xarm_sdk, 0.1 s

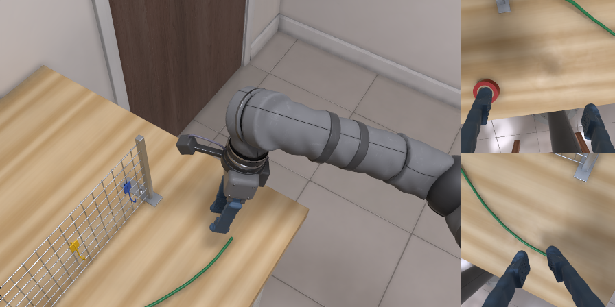R 572 -166 110, 5 23 -97, 77 -63 -11, 25. L 436 226 165, 0 0 -100, 0 -100 0, 124. Camera 251 113 891, 43 -40 -81, -64 -77 4
right.set_servo_cartesian([572.4, -166.0, 109.6, -173.7, -11.9, 49.6])
right.set_gripper_position(172)
left.set_servo_cartesian([436.4, 226.2, 165.0, 179.9, -0.1, 0.0])
left.set_gripper_position(850)

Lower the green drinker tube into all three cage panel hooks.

right.set_servo_cartesian([566.4, -168.9, 90.3, -174.4, -17.4, 70.8])
left.set_servo_cartesian([436.5, 226.3, 165.0, 180.0, 0.0, 0.0])
